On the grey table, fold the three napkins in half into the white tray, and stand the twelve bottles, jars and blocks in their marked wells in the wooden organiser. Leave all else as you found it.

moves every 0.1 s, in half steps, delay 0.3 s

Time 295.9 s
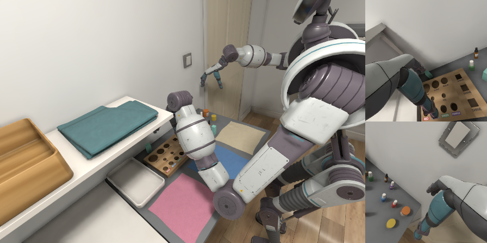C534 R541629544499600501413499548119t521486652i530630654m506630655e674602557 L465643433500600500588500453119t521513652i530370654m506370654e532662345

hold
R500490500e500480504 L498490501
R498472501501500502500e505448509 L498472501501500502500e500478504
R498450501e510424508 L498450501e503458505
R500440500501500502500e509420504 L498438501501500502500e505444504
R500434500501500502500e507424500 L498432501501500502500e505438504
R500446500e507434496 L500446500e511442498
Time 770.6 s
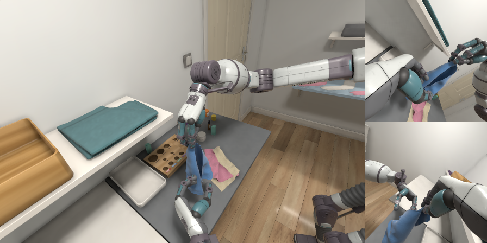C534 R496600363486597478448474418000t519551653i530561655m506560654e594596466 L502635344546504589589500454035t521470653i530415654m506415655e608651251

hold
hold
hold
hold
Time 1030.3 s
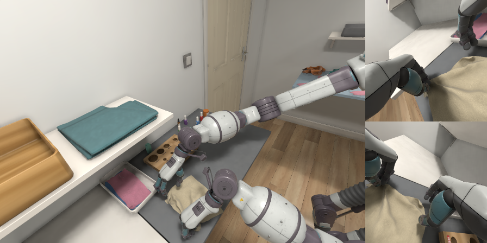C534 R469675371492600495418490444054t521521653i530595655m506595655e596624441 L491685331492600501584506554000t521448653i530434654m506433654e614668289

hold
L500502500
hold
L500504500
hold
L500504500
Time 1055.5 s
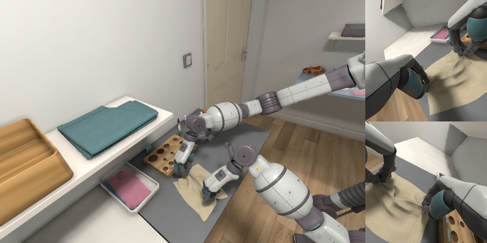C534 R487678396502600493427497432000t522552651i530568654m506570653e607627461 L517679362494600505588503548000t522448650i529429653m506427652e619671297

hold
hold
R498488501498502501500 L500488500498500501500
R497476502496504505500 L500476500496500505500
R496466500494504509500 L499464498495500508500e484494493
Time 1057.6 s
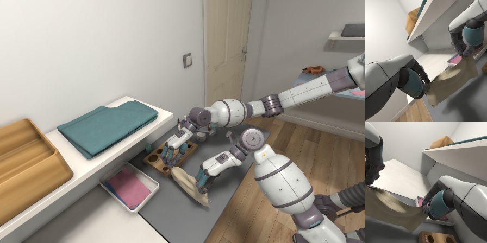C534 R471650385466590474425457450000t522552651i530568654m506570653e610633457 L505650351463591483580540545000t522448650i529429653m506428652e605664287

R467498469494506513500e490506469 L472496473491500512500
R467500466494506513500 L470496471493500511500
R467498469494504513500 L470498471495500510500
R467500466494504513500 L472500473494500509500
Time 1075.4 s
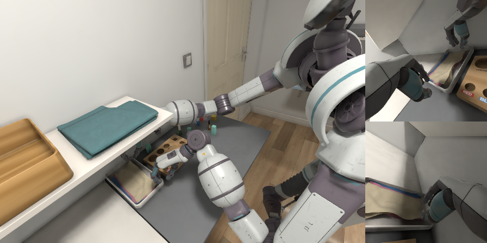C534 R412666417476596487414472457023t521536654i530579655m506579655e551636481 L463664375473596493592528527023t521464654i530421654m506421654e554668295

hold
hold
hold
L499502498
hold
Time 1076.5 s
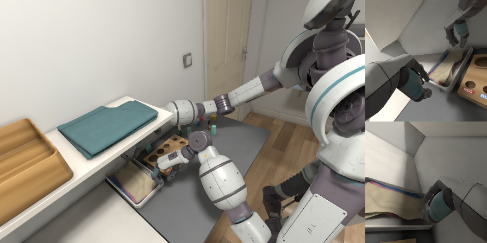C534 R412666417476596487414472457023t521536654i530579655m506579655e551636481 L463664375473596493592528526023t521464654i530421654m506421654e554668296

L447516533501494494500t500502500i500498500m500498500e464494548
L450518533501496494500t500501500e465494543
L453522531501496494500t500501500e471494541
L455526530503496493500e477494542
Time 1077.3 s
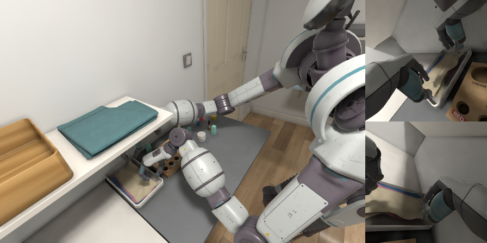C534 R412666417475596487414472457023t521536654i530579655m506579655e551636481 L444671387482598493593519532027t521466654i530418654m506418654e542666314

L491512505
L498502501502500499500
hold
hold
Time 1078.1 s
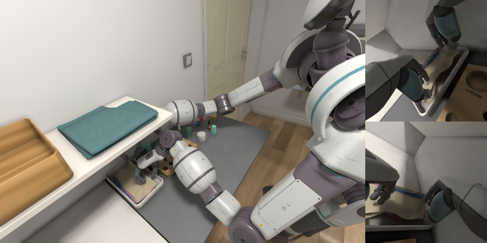C534 R412666417476596487414472457023t521536654i530579655m506579655e551636481 L439678391488599495593513535027t521466654i530418654m506418654e540665318

L501514502
L501510502
hold
hold
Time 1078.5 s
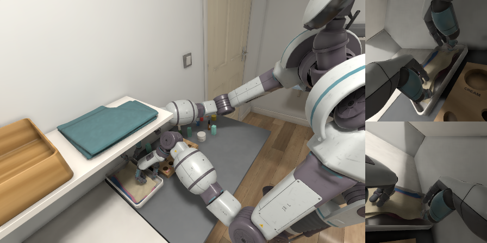C534 R412666417476596487414472457023t521536654i530579655m506579655e551636481 L439681391487599495593514535027t521466654i530418654m506418654e542666318

hold
L500502500499500503500t500498500i499499500
Lt501494499i499502500m500501500
L501502502499500503500t500497500i500501500
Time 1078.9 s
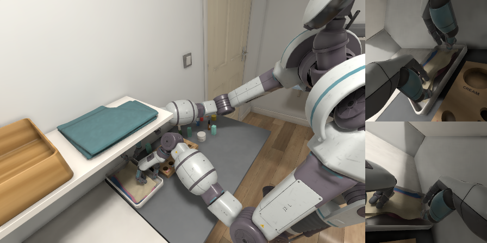C534 R412666417476596487414472457023t521536654i530579655m506579655e551636481 L439681391487599495593514535027t521466654i530418654m506418654e542666318

L501502502498500504500t500497500i500504500m500505500
L503504501498500504500t500498500i500504500m500505500
L503502501498500504500t500496500i500504500m500505500
L501502502499500503500i500504500m500504500
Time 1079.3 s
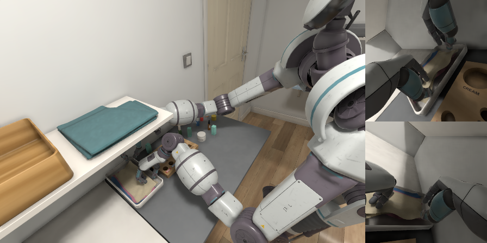C534 R412666417476596487414472457023t521536654i530579655m506579655e551636481 L439682391484599494592517535022t521462653i530420654m506420654e543667318

L501502502499500503500t500496500i500504500m500505500
L500502500499500503500t500497500i500505500
L500502500499500506500t500497499i500502499m500501499
Lt501490497i500506498m500503499
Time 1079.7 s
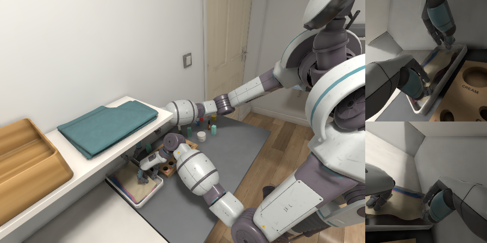C534 R412666417476596487414472457023t521536654i530579655m506579655e551636481 L439682391482598493592519535012t522458653i530425655m506426655e543667317

Lt501485495i500509497m500505498
Lt501486495
Lt501491497
Lt501493498
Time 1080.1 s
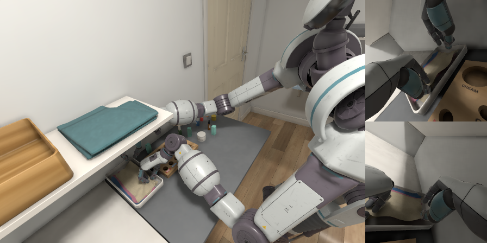C534 R412666417476596487414472457023t521536654i530579655m506579655e551636481 L439682391480598493591522534000t522448651i530431653m506430653e544667317

Li500505498m500501500
Li499506498
Lt502494498i499507498m500502500
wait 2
Lt502493497i500508497
Lm500501499
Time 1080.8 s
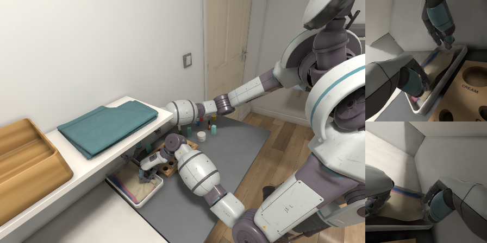C534 R412666417476596487414472457023t521536654i530579655m506579655e551636481 L439682391480598493591521534000t521445650i530432653m506434652e544667317

Lt502493498
hold
L503498501
L504498502501500497500
L506496506
L510492508501500494500
L512492509501500494500
L510492508
L506496506501500497500
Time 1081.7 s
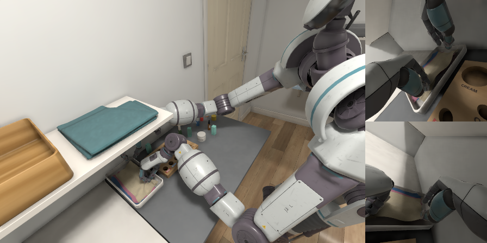C534 R412666417476596487414472457023t521536654i530579655m506579655e551636481 L440682392481598493592520535000t521445650i530432653m506434652e544667318

Lm501502500
hold
Lt500506503i500499501m500498502
Lt500504503i500501501m499502502
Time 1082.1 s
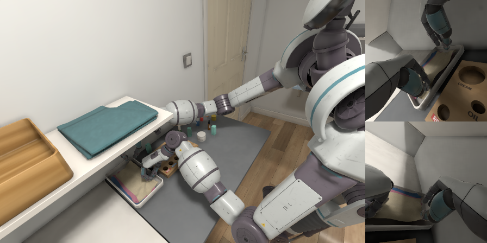C534 R412666417476596487414472457023t521536654i530579655m506579655e551636481 L442680394484599494592517535000t521445650i530432653m506434652e544667319

Lt501502502i500502501
L500498500t501497501i500504500m500505500
L499490494500506500500t501495500i500506500m500504500
L499480487500512500500i500506500
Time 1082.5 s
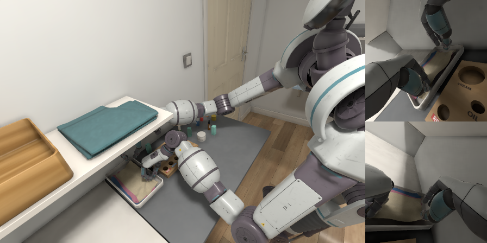C534 R412666417476596487414472457023t521536654i530579655m506579655e551636481 L442681394484599494592517535000t521449653i530432655m505435655e544667319

L498476478500518500500t501496498i500504498m500502499
L499480472500524500500t501488496i499509497m501505498
L497486469502528499500t502482494i499512496m501506497
L496490467501530497500t500500499i500501499m500497499
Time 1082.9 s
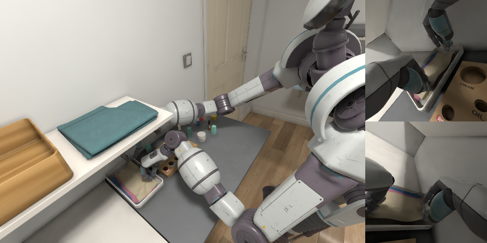C534 R412666417476596487414472457023t521536654i530579655m506579655e551636481 L442677391484599495595517527000t521449654i530435656m505438655e543667315

L494492468501530497500t500501499
L494496468501530497500t500501499i500500499m500497500
L494498468502530496500t501498499i500502499m500499500e495478428
L494498468502528496500t501496499i500504499m500501500
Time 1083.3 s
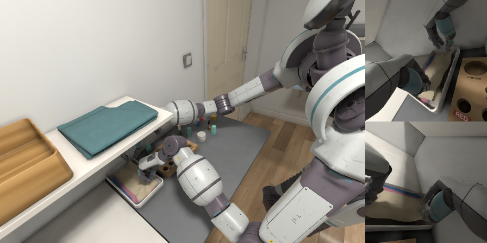C534 R412666417476596487414472457023t521536654i530579655m506579655e551636481 L441675385484599498598516507000t520449653i530434655m506437654e543664301

L495498473501522497500
L497500483502514499500
L497500492502508499500t501497499i500502499
hold
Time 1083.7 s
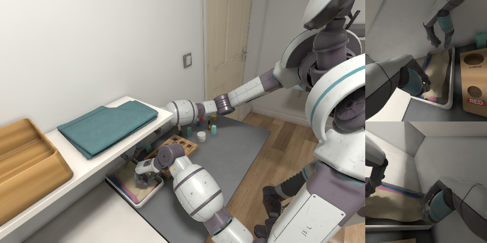C534 R412666417476596487414472457023t521536654i530579655m506579655e551636481 L440674379486599501598514487000t520449653i530435655m506436654e542660288

hold
Li499503499
Lt501497499
hold
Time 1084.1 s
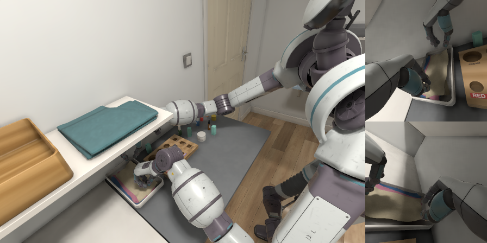C534 R412666417476596487414472457023t521536654i530579655m506579655e551636481 L440674378486599502598514484000t520449653i530435655m506436654e542659286

Li500503499
hold
L497500499
L492504498499500498500
L485508495500500496500
L481514493499500494500
L480518494497498492500
L481518495497498492500
L483520496499500494500
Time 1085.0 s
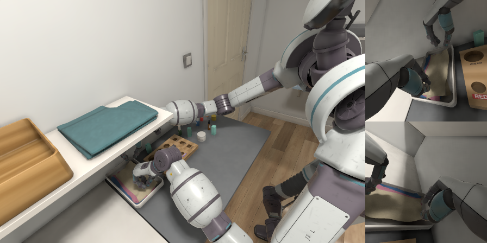C534 R412666417476596487414472457023t521536654i530579655m506579655e551636481 L438675377488599502598512484000t520449653i530435655m506436654e540658287

L489522497500500496500
L493522497i500502499
L494518499
L497512499
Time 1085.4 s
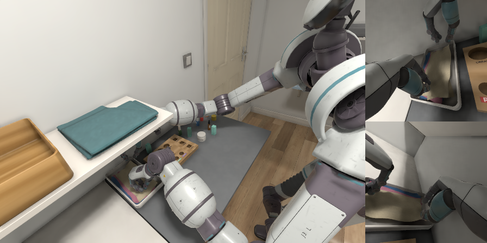C534 R412666417476596487414472457023t521536654i530579655m506579655e551636481 L434680376494600501599506484000t520449653i530435655m506436654e538658288

Lt501492498i500505499m500505499
Lt502486496i499509497m501507498
Lt502481494i499513495m501508497
hold
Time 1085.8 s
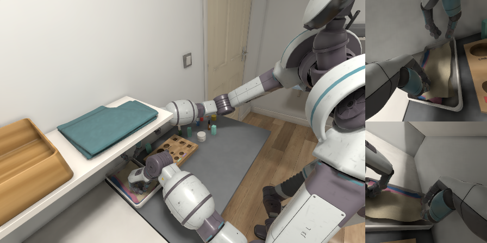C534 R412666417476596487414472457023t521536654i530579655m506579655e551636481 L433683376494600500599506484000t521448653i530434655m505437654e539658289

Lt503481494
hold
L501502502
L503502505
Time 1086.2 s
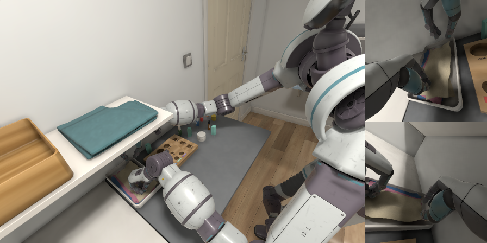C534 R412666417476596487414472457023t521536654i530579655m506579655e551636481 L434683376494600501599506484000t520446653i531435655m506439654e539658289

L505502509
L508500509
L507500507
L507500507
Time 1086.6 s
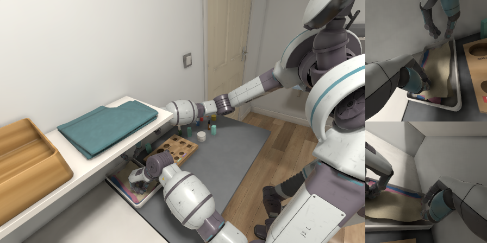C534 R412666417476596487414472457023t521536654i530579655m506579655e551636481 L434683377494600501599506484000t521446653i531435655m506439655e539659289

hold
L501500502499500498500
hold
hold
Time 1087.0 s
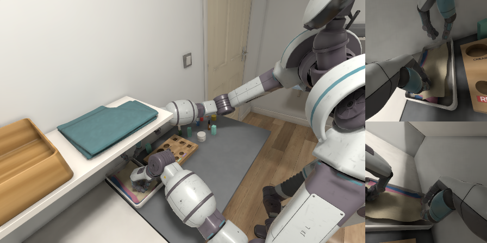C534 R412666417476596487414472457023t521536654i530579655m506579655e551636481 L436683378494600501599506484000t521446653i531435655m506439655e540659290

hold
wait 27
L502502503
L506504506
L508502509
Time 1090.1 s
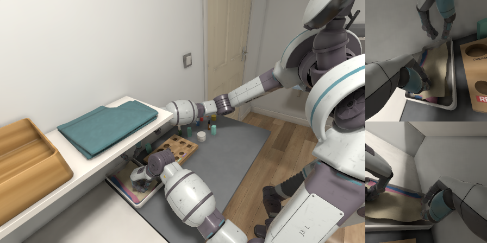C534 R412666417476596487414472457023t521536654i530579655m506579655e551636481 L435683378495600500599505484000t521446653i531435655m506439655e539659290

L509500511
L510500513
L510502513
L509500511
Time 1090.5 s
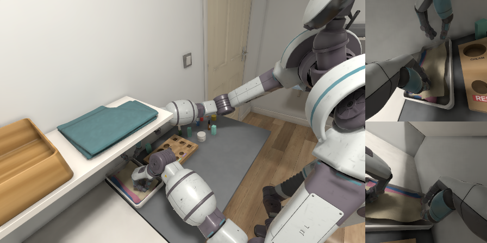C534 R412666417476596487414472457023t521536654i530579655m506579655e551636481 L437683380495600500599505484000t521446653i531435655m506439655e540660291

L508500509
hold
hold
hold
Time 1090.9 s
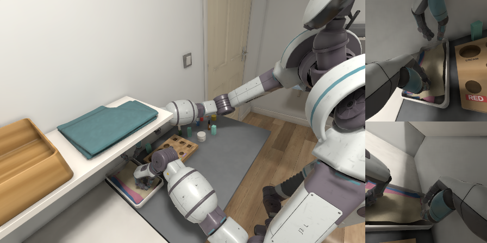C534 R412666417476596487414472457023t521536654i530579655m506579655e551636481 L439684382495600500599505484000t521446653i531435655m506439655e540660293

L500488500501502502500
L500478500502502503500e494494490
L500466500503500505500e494492490
L502462499501500506500
L507462493501502506500
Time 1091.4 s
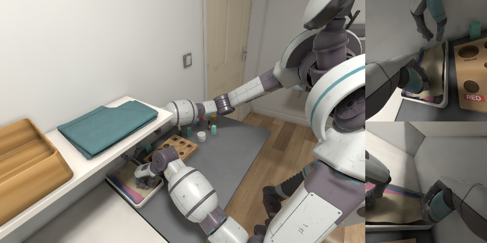C534 R412666417476596487414472457023t521536654i530579655m506579655e551636481 L439682382494600501598506484000t521446653i531435655m506439655e540660292

L513470487501502506500
L520474478501500506500t501503500i499501500m500497500
L528474473501500506500
L536478466501500506500
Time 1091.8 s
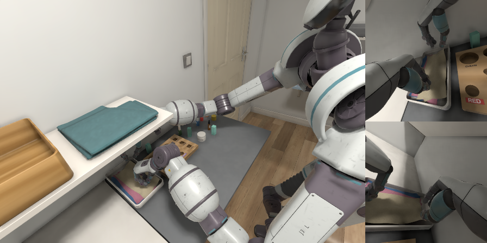C534 R412666417476596487414472457023t521536654i530579655m506579655e551636481 L440675381490599502598511483000t521446653i531435655m506439655e540659289

L540482461501500506500t501499500i499503499
L534490467t501498499
L523494476499500503500
L510498489i500502499
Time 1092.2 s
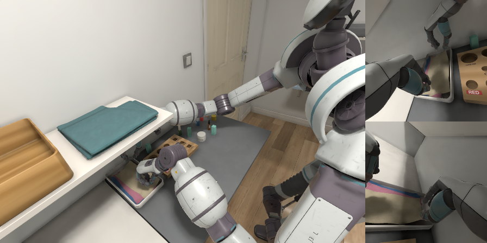C534 R412666417476596487414472457023t521536654i530579655m506579655e551636481 L446669375485599503597516483000t520449654i530435655m506436655e546659281

L503502498t501497500m500501500
Lt501497499i500502499
hold
Lt501498499
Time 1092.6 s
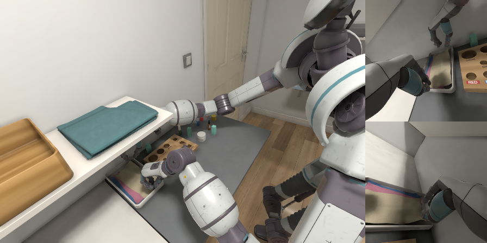C534 R412666417476596487414472457023t521536654i530579655m506579655e551636481 L450668371483598503597518483000t520449653i530435655m506436655e549659277

Lt501497499
hold
hold
Lm500500499
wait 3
Lm500501500
hold
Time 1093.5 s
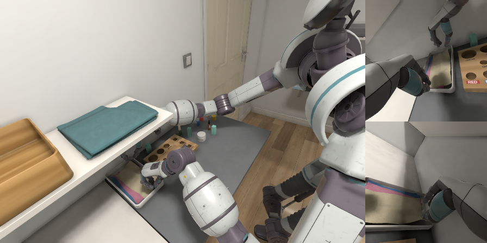C534 R412666417476596487414472457023t521536654i530579655m506579655e551636481 L450668371483598503597517483000t520449653i530435655m506436654e549659277

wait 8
Lt501498499
Li500502499
Lt501497499
hold
R504500502503498501500 L497500499500502500500t501498500i500501500m500499500
R509498506506494501500 L489498497500508500500t501500500i500499500
R513496513507490503500t500499500i500501500m500502500 L482496497500514500500t501505500i500495500m500495500
R519496519508488502500t500501500i500499500m500499500 L477496498500520500500t501507500i500493500m500495500
R524500523511486503500t500498500i500502500m500502500 L475498497501524502500t501504500i500497500e478470464
R524498523512484504500t500501500i500499500m500499500 L470496497503526501500t500502500i500499500m500498500
